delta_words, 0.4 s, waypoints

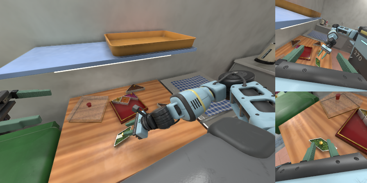R -54 452 232, -73 67 10, 14 0 99, 38. L -277 199 177, 87 22 43, 45 -5 -89, 110. Base. Camera 542, 0 65 76, 100 0 0

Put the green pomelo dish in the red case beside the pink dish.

R left 25 down 48 near 2 tipaway 0 L right 0 B500500500
